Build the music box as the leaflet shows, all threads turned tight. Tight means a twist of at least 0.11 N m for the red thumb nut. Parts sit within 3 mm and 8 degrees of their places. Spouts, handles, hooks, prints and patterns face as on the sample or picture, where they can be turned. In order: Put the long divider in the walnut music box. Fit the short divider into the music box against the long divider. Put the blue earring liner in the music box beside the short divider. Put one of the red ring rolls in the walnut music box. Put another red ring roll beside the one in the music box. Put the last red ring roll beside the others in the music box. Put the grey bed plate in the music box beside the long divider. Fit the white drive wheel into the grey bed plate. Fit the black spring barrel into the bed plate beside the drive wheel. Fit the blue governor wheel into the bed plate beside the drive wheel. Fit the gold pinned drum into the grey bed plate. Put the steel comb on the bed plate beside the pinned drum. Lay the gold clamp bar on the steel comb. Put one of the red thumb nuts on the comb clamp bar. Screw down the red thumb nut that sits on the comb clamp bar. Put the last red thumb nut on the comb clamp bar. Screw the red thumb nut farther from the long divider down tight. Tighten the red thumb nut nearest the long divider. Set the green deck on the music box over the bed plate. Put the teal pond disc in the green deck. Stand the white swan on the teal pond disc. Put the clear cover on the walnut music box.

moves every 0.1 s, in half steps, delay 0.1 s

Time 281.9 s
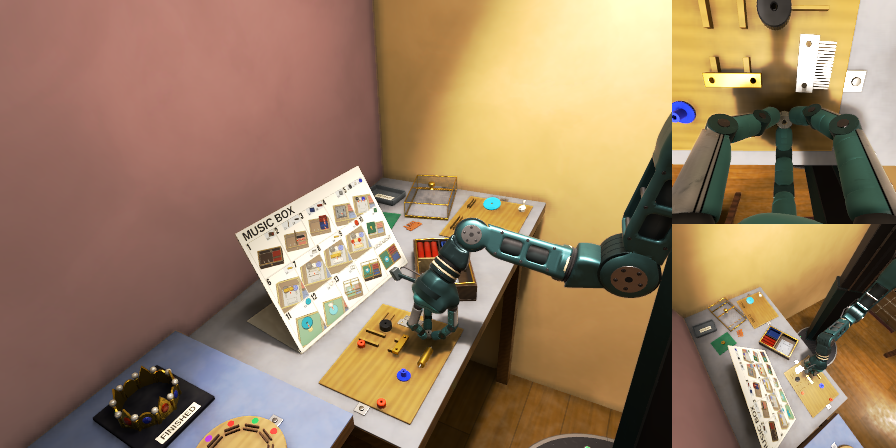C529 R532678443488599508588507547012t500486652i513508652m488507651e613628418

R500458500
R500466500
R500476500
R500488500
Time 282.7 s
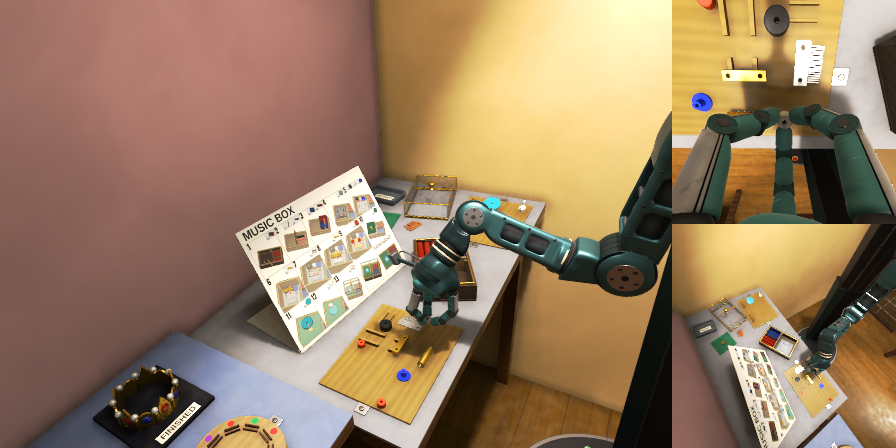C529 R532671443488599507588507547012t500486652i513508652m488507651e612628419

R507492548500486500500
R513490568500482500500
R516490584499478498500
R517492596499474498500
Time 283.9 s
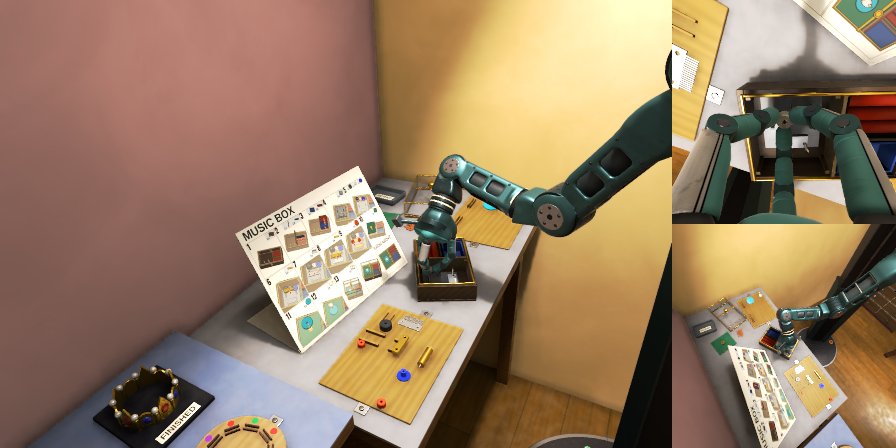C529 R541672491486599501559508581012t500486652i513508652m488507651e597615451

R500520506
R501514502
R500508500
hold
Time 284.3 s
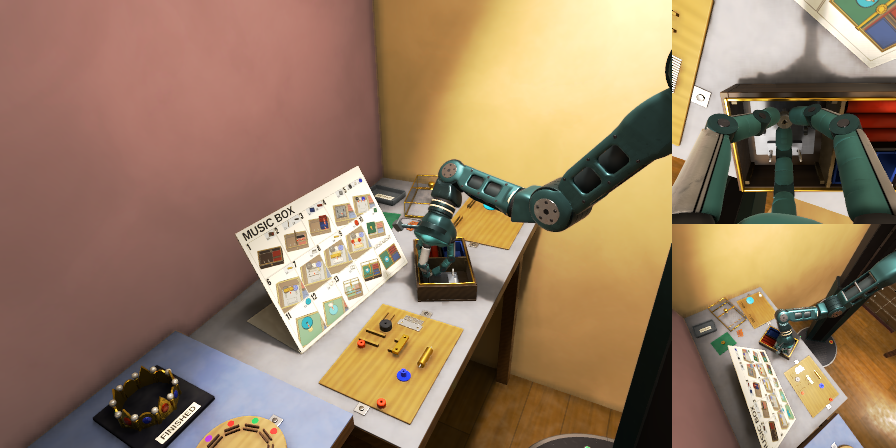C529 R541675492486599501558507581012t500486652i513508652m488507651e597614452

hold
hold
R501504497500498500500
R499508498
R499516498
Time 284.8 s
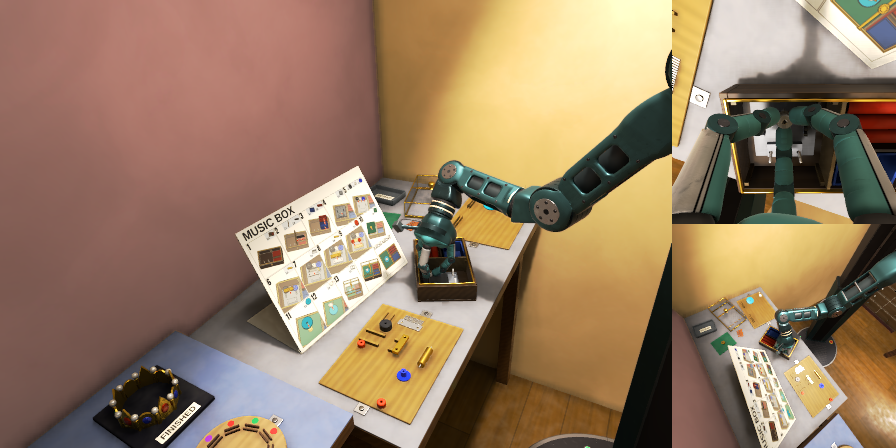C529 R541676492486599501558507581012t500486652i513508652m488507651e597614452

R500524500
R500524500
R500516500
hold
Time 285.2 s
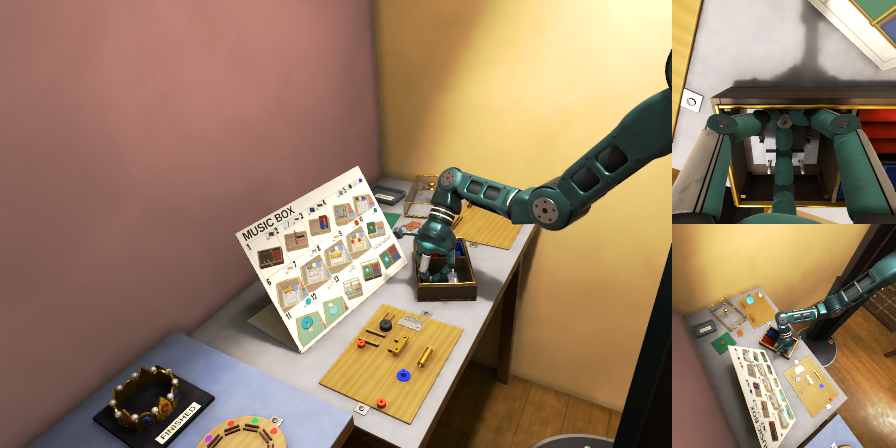C529 R541681492486599501558507581012t500486652i513507652m488507651e597614452

R500502500
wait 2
Rt500504498i496497498m504497498
Rt500501499i499499499m501499499
Rt500499500i501500500m499500500
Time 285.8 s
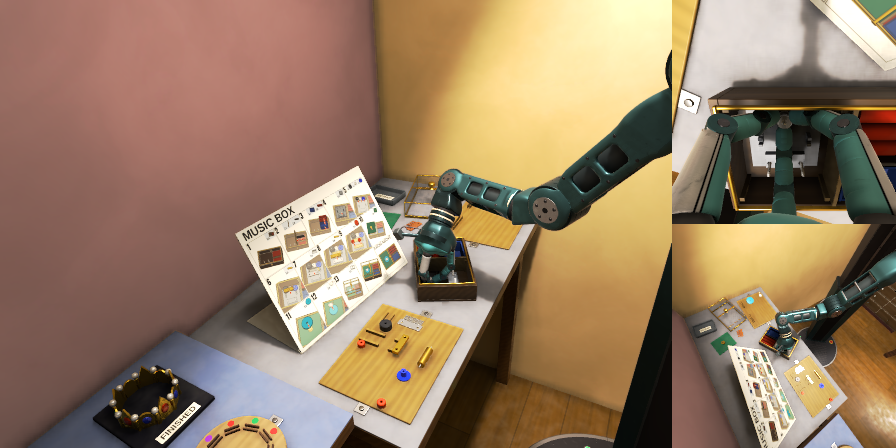C529 R541681492486599501558507581013t500486652i513508652m488507651e597614452

Rt500499500i501501500m499501500
Rt500498500i502501500m498501500
Rt500498500i502501500m498501500
hold
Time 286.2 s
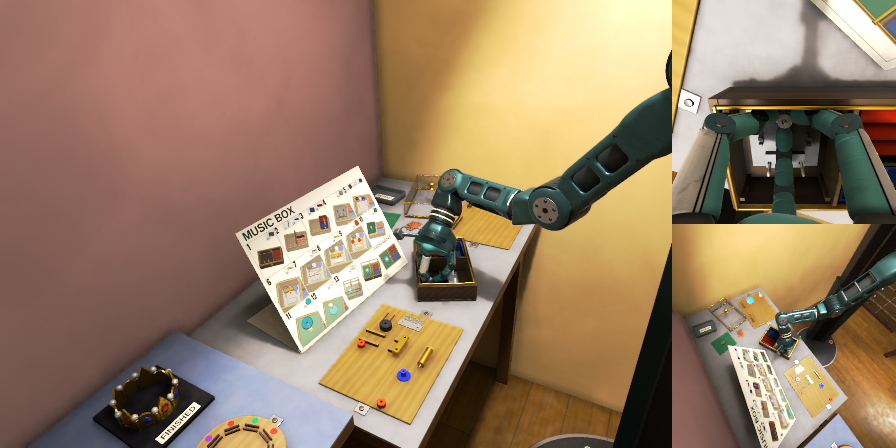C529 R541681492486599501558507581017t500483652i514508652m486508651e597614452

Ri502501500
Ri502501500
R498494501i503502500
R498488501
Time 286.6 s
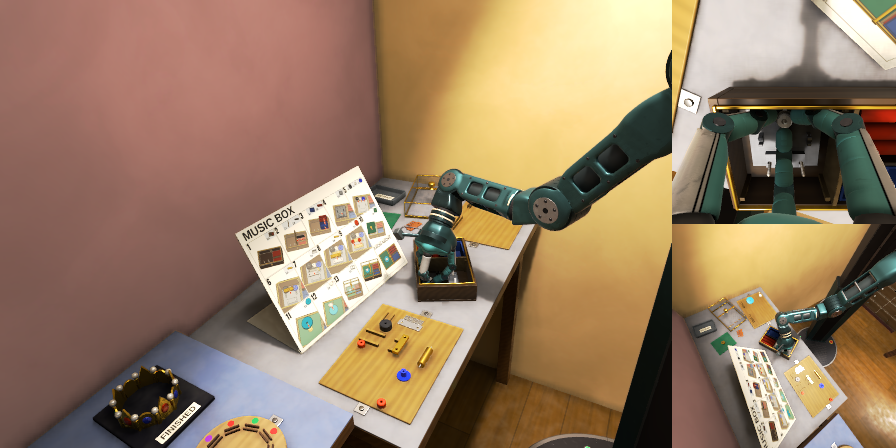C529 R541681492486599501558507581018t500483652i515509651m485509652e597614452

R498476501
R498468501
R499462498i502501501
R499464498t500499500i500500501
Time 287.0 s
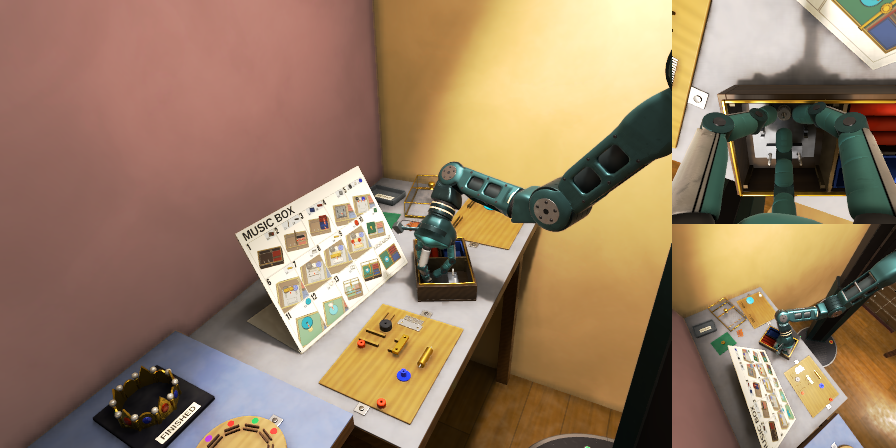C529 R541675492486599501558507581020t500483652i517510651m485509652e597614452

R500470500t500498500m499501500
R500478500m499501501
R502488499
Rm499501501
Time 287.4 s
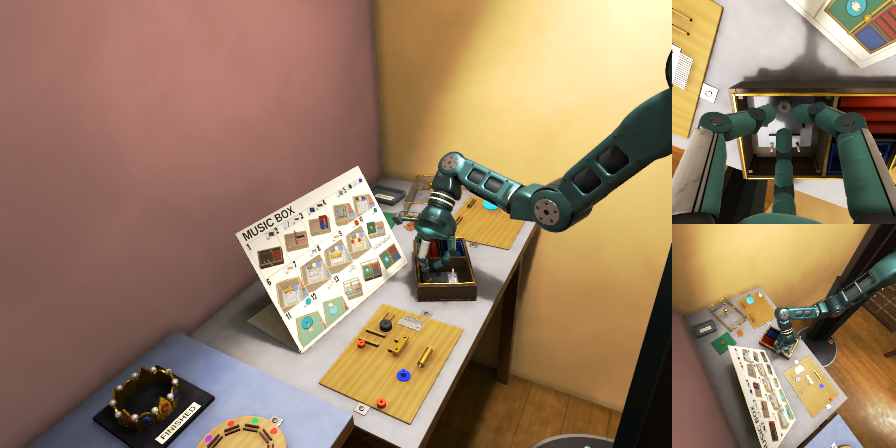C529 R541670492486599501558507581022t500481652i517510652m484509652e597615451

R500500500
hold
Rt500496499i503501499m497501499
Rt500494501
Rt500492502
Rt500492502i504502501m497502500
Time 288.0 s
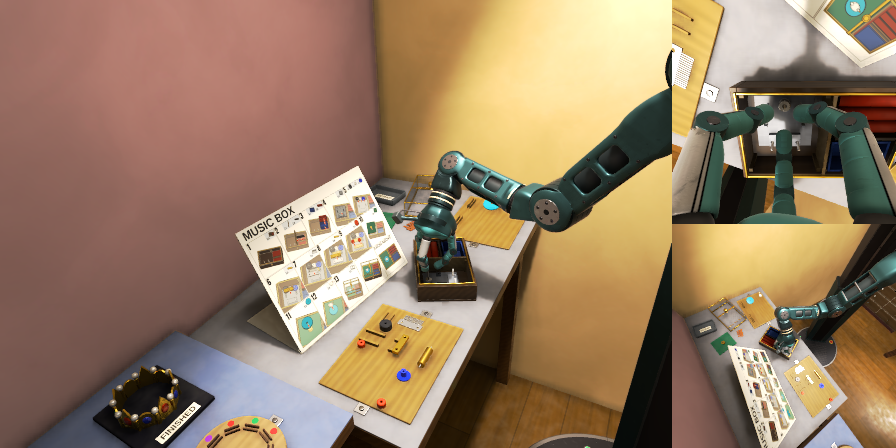C529 R541670492486599501558507581028t500477652i519511651m482511652e597614452

Rt500492502i504503501m496502500
Rt500491502i504502501
Rt500491501i504502500m496502500
Rt500491501i504502500m496503500
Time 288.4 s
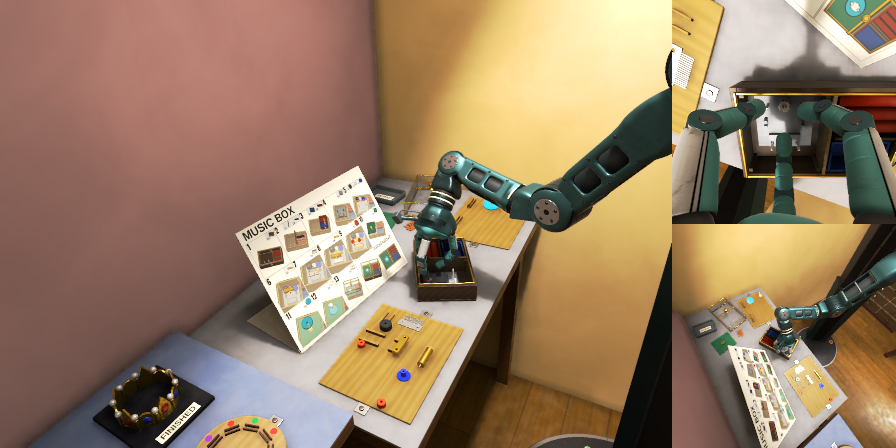C529 R541670492486599501558507581040t500466655i523513652m478513652e597614452

Rt500491501i504502500m495503501
Rt500491501
Rt500491501
Rt500491500
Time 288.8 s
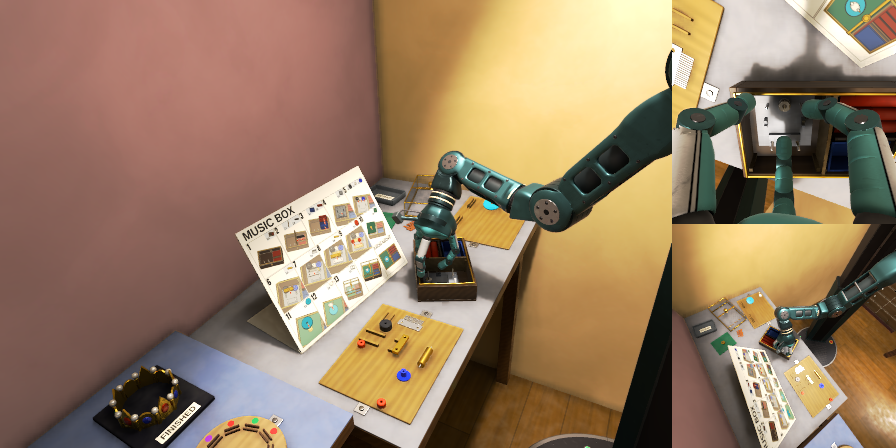C529 R541670492486599501558507581054t500455656i526515652m473515652e597614452

Rt500491500
R499500498t500491500
R492496490t500491499
R484492480496502501500t500491499
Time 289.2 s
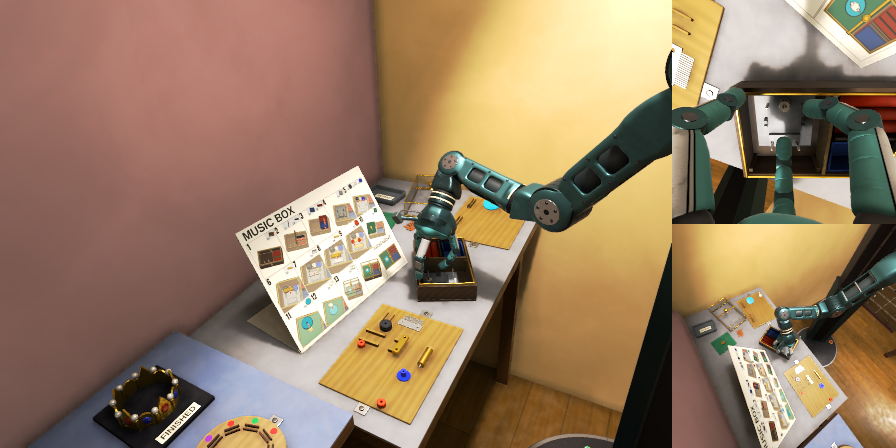C529 R540670491486599501558507581062t500444656i527515652m473516653e597615451

R470490464493504503500t500491499
R458488451491504503500t500491499
R447488437489506504500t500491498
R440488431487508505500t500492499
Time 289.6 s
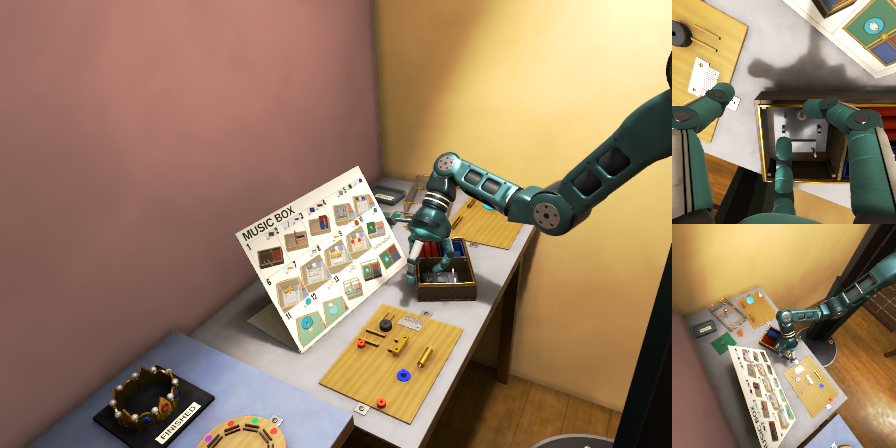C529 R533667483484599496559512579070t500433655i527515652m473516653e595615448

R436494426484508504500
R435502424484508504500t500497500
R436510426484508504500t500496499
R439516429485508506500t500496499
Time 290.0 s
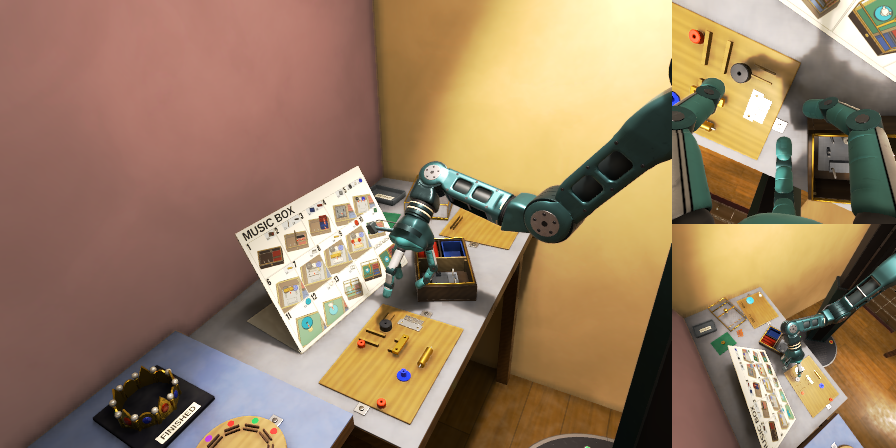C529 R520667467482597487564522574074t500426654i527515652m473516653e590616443

R447518437487506505500
R457520448491504503500t500498500
R470516464494504502500t500498500
R482510479496502501500t500498500
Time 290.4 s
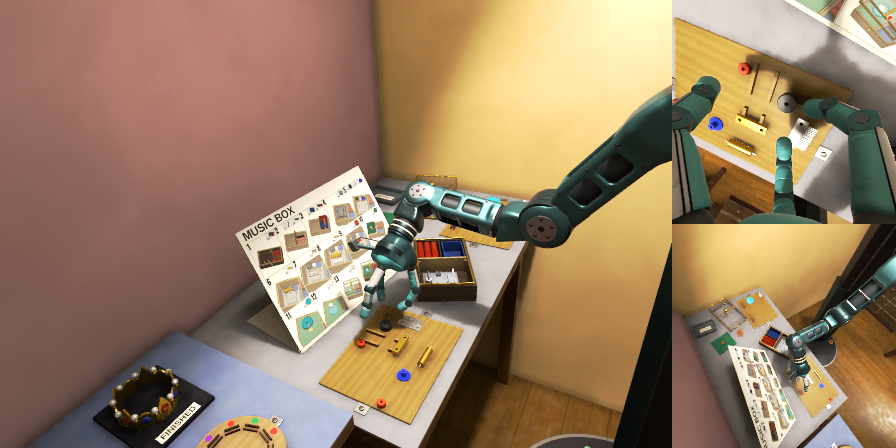C529 R509671454479596480566529569077t500422653i527515652m473516653e586615440

R492504490t500498500
Rt500497500
hold
Rt500497499
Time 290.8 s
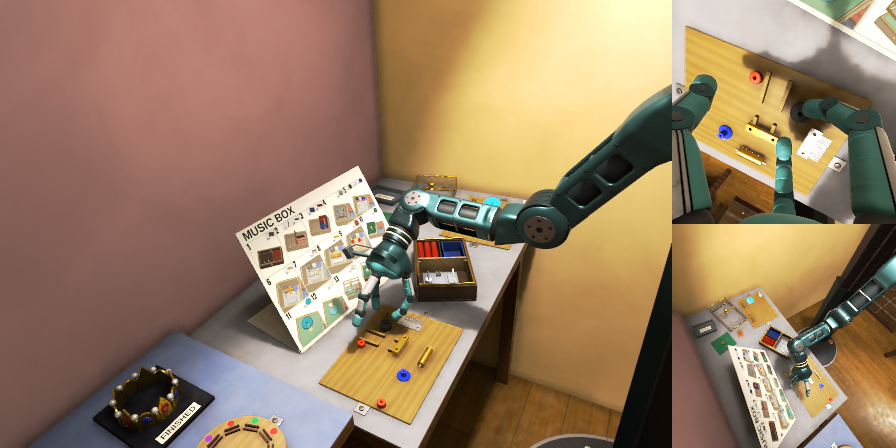C529 R508672452478595479566530568080t500418653i527515652m473516653e586615439

R500502500t500496499
R501512502498502501500t500496499
R501524502
R503536501t500498499
R501542502
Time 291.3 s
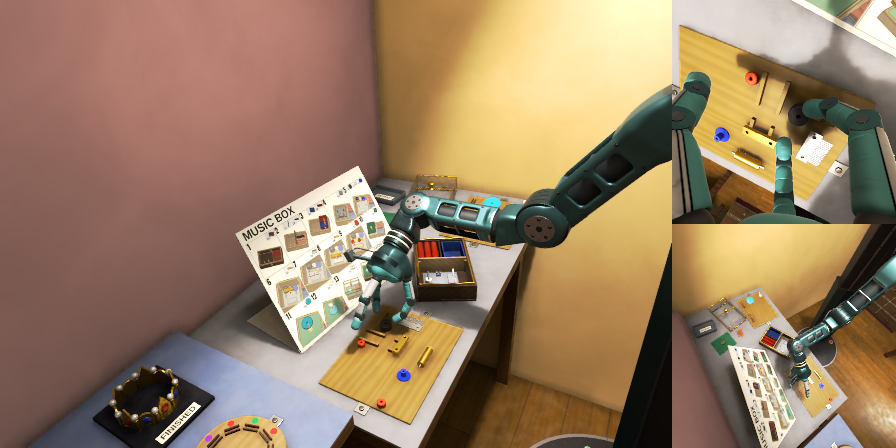C529 R508676453478595478567531567083t500414652i527515652m473516653e585614440

R503536501
R500522500
R500510500
hold
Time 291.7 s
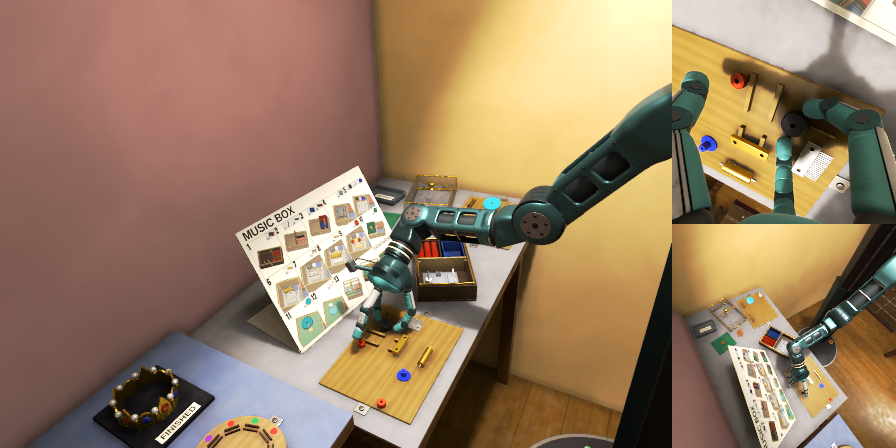C529 R508682453478595478567531567083t500413651i527515652m473516652e584613441

hold
Ri498499501m503498500
Rm503499501
Ri498499501
Ri497499501m503499501
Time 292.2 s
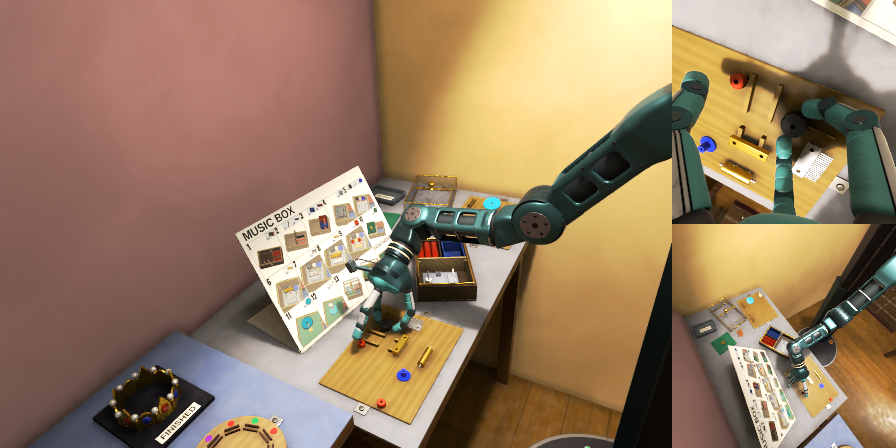C529 R508682453478595478567531568080t500413651i525515653m475514653e584613441

hold
Ri497499501m503499501
Ri497498500m503498500
Ri497498500m503498500
Ri497498500
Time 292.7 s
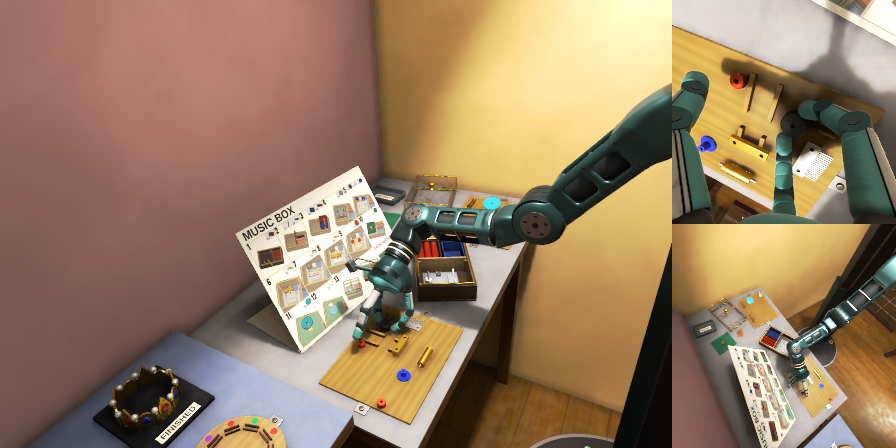C529 R508682453478595478567531568075t500413651i522513654m479512654e584613441

Rm502499500
Rm502499500
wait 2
R499498498
R499492498i499500500
